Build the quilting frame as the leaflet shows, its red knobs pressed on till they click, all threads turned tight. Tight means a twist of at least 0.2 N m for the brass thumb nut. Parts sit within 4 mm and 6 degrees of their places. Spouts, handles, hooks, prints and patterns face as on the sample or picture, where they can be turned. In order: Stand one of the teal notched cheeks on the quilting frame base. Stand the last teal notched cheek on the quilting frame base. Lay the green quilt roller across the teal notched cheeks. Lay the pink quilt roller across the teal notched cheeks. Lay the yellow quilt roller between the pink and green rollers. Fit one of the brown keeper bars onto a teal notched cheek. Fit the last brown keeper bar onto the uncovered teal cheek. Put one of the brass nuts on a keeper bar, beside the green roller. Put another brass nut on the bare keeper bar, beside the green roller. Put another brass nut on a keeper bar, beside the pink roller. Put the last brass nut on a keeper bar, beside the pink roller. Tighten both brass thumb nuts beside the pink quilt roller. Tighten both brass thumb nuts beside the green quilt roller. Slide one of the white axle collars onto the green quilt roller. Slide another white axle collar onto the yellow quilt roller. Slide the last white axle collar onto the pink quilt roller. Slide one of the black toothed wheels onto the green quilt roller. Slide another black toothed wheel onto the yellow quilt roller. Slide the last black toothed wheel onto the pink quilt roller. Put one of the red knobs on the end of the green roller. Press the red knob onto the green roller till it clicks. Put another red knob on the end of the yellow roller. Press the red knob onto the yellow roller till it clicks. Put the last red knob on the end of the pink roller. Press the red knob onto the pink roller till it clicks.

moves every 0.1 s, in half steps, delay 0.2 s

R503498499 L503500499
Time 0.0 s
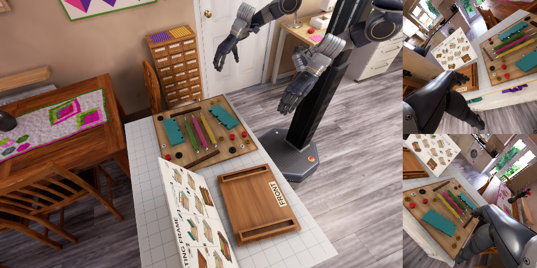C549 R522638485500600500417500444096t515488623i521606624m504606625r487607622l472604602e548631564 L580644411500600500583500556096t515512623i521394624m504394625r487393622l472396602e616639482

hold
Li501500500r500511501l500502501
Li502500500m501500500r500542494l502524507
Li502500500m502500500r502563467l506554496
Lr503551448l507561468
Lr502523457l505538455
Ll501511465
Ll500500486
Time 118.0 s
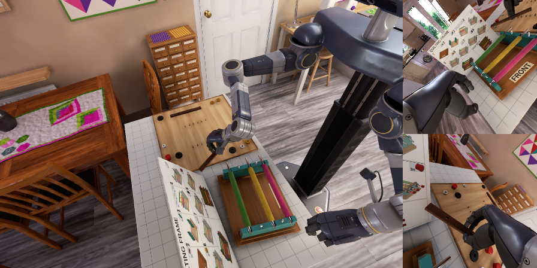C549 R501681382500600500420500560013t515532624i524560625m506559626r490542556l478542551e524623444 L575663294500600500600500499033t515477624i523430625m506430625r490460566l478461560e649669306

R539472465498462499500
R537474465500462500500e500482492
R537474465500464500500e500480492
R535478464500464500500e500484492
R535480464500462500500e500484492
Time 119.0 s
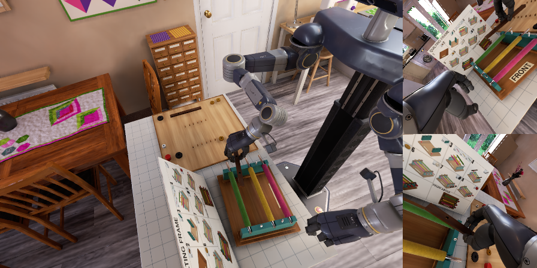C549 R522667360500600500401500488013t515532624i524560625m506559626r490542556l478542551e525614438 L575663294500600500600500499033t515477624i523430625m506430625r490460566l478461560e649669306

R526488462498462499500
R526488462500462500500
R526490460500462500500
R524492459498462499500
R522492460498464499500e503500488
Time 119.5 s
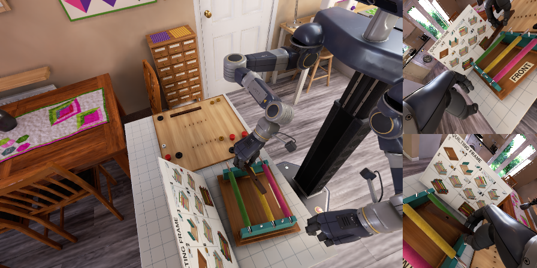C549 R528664350500600500410500456013t515532624i524560625m506559626r490542556l478542551e525612436 L575663294500600500600500499033t515477624i523430625m506430625r490460566l478461560e649669306

R520494460500464500500e504496485
R518494459500462500500
R518496459498462499500
R516498459498462499500
R516498457498462499500
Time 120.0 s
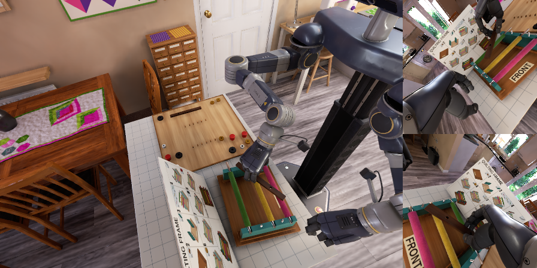C549 R534662338500600501431501427013t515532624i524560625m506560626r490542556l478542551e526613432 L575663294500600500600500499033t515477624i523430625m506430625r490460566l478461560e649669306

R514500458498462499500
R512502458500462500500e510506474
R510504457500462500500
R508504457498462501500
R506508458498462501500
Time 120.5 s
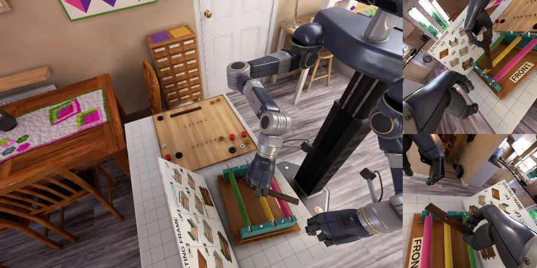C549 R538662326501600501462501408013t515532624i524560625m506560626r490542556l478542551e528616426 L575663294500600500600500499033t515477624i523430625m506430625r490460566l478461560e649669306

R504510457500462500500
R504514457500462500500
R502520457498462499500
R497526460498464501500
R496538470499472502500
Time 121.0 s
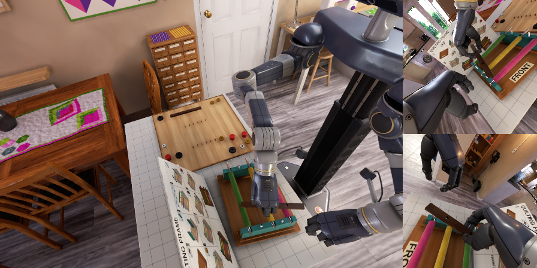C549 R539666311501600501501501400013t515532624i524560625m506560626r490542556l478542551e535622413 L575663294500600500600500499033t515477624i523430625m506430625r490460566l478461560e649669306

R497548482499482502500
R498542493498490501500
R500528500
R501514504500500500500
hold
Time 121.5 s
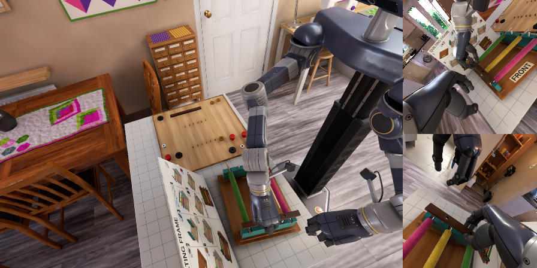C549 R538676304500600500520500402013t515532624i524560625m506560626r490542556l478542551e542628406 L575663294500600500600500499033t515477624i523430625m506430625r490460566l478461560e649669306

hold
hold
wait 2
R501496502
hold
hold
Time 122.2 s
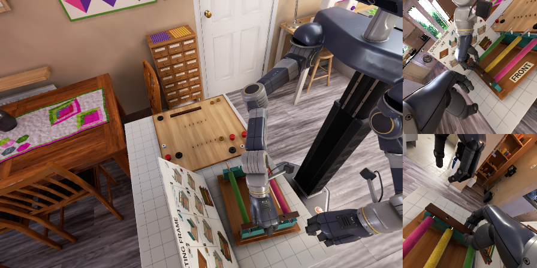C549 R538678305500600500520500402013t515532624i524560625m506560626r490542556l478542551e542628406 L575663294500600500600500499033t515477624i523430625m506430625r490460566l478461560e649669306

hold
R504498501496500501500
R504498499493498502500e496502505
R502504501496498501500
R502512501
R503518503498500499500
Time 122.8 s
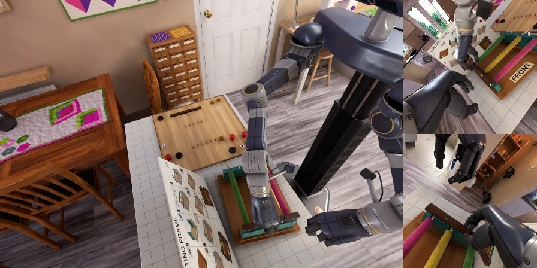C549 R538678304500600498520498402013t515532624i524560625m506560626r490542556l478542551e541629407 L575663294500600500600500499033t515477624i523430625m506430625r490460566l478461560e649669306

R501518502
R501520504
R503520503
R501512504
hold
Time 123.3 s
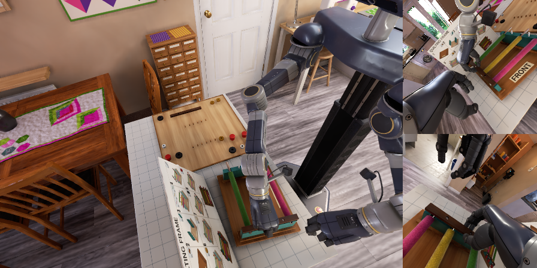C549 R538683304500600497521497402013t515532624i524560625m506560626r490542556l478542551e542632407 L575663294500600500600500499033t515477624i523430625m506430625r490460566l478461560e649669306

hold
hold
Rt500510497i499496499m500494498
Rt499500500i500499500m500499500
Rt500498500i500501500m500501500
Rt500498500i500503500m500503500
